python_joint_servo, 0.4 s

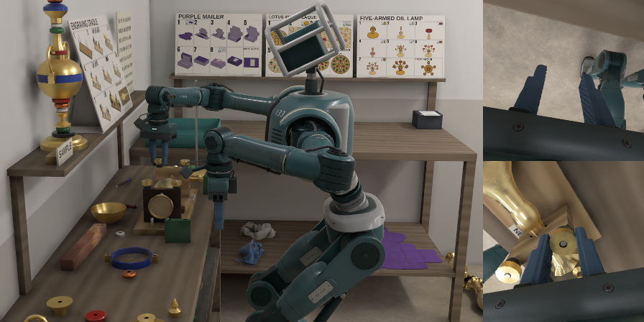R joints 95 20 -84 82 -86 98 -7, 504 -65 894, 0 0 -100, 94 -35 0, 28. L joints 88 100 -79 131 -84 97 -149, 280 402 861, 0 0 -100, 0 -100 0, 40. Torso joints 252. Base. Camera 180 1933 1420, 3 -97 -25, -100 -3 1
right.servo_j([1.665, 0.355, -1.468, 1.427, -1.501, 1.713, -0.129])
right.gripper.move(0.028)
left.servo_j([1.528, 1.750, -1.371, 2.282, -1.459, 1.688, -2.599])
left.gripper.move(0.040)
torso.move(0.252)
base.move(0.000, 0.000, 0.000)

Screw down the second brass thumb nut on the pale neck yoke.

right.servo_j([1.666, 0.351, -1.471, 1.421, -1.500, 1.716, -0.100])
right.gripper.move(0.000)
left.servo_j([1.528, 1.751, -1.370, 2.283, -1.459, 1.688, -2.599])
